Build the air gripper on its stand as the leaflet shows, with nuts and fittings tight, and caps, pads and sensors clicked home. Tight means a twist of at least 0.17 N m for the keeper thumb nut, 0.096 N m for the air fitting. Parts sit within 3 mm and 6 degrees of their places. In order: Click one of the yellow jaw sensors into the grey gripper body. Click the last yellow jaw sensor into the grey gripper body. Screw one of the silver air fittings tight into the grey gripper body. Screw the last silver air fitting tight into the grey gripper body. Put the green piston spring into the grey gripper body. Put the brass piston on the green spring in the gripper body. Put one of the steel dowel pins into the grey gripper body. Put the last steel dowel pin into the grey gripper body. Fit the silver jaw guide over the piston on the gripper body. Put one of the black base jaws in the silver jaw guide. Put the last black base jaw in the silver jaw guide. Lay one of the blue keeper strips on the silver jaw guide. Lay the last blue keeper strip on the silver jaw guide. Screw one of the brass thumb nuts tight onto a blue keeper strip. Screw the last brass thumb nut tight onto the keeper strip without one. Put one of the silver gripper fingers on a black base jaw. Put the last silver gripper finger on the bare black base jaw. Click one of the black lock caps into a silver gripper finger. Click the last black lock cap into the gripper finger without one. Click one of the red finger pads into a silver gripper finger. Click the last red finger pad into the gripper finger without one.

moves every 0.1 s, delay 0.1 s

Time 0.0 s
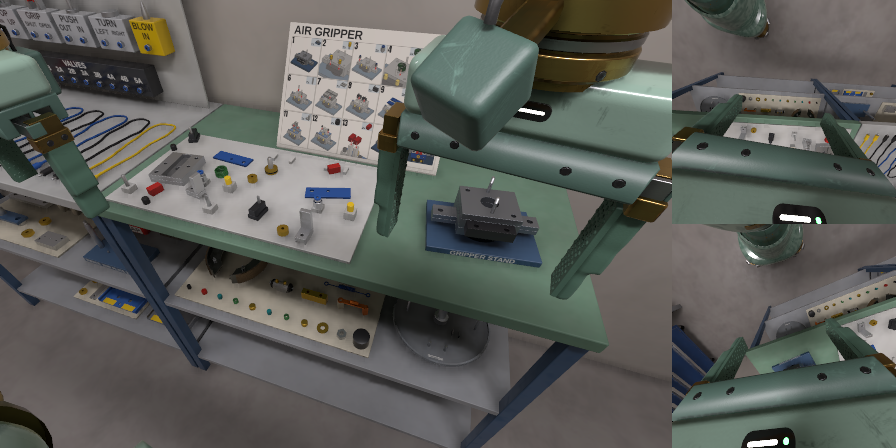C543 R524546291501600500412501547110e583488250 L431552317501600500412500547110e395481256 E528543

hold
R508500498
R521502496
R536504494
R548504493 L501499499
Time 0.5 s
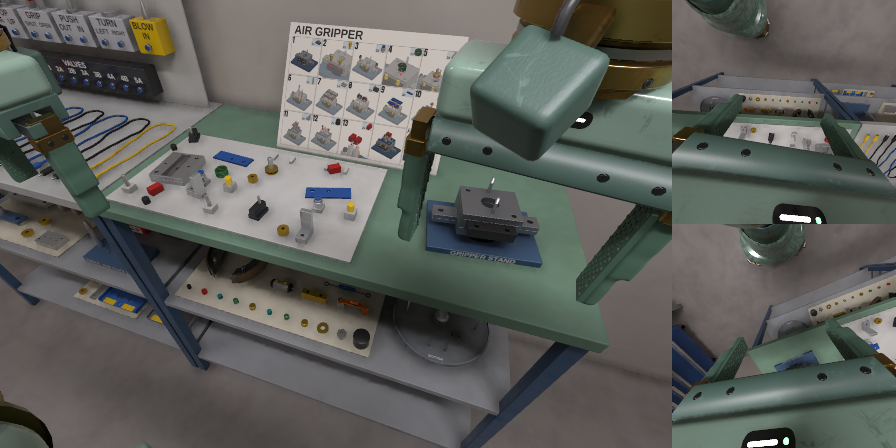C543 R533547289500600500412501547110e591489246 L431552318501600500412501547110e395481257 E528543

R553504491
R554505491500500500500
R555505491
R556505491
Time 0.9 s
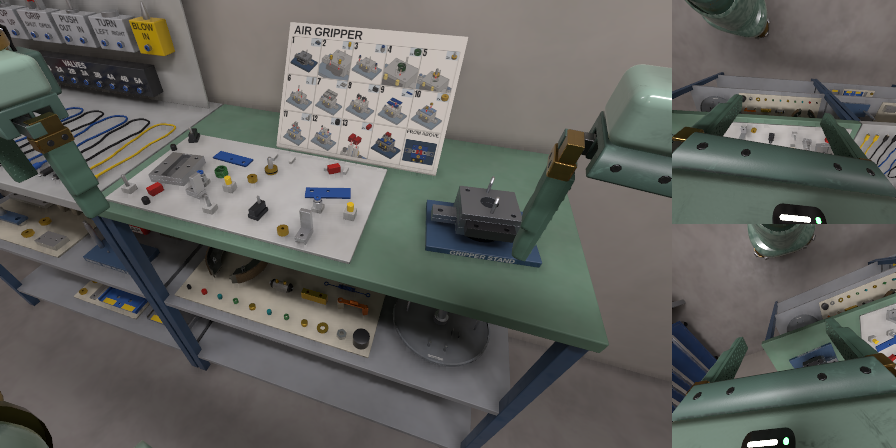C543 R556549286500600500412500547110e607495235 L431552317501600500412501547110e395481256 E528543

R556505491
R555505491
R555505491500500499500
R555505491
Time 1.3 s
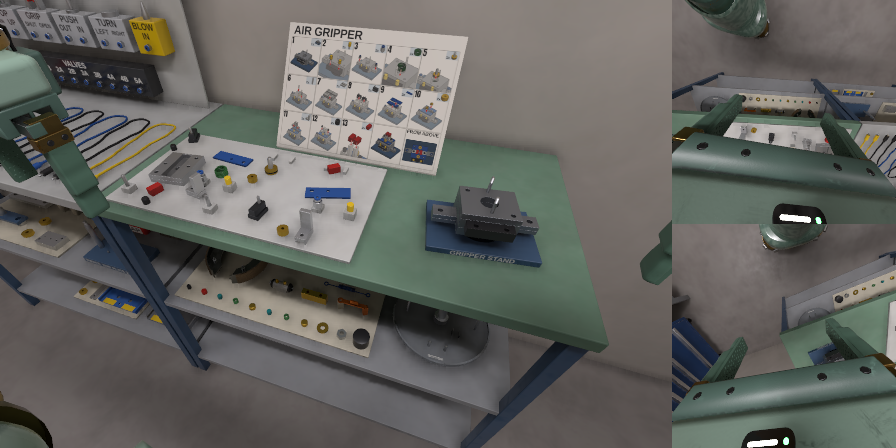C543 R579551282500600500411500547110e618503221 L431552317501600500412501547110e395481256 E528543

R556505491
R556505492
R548504493
R537503494500500500500
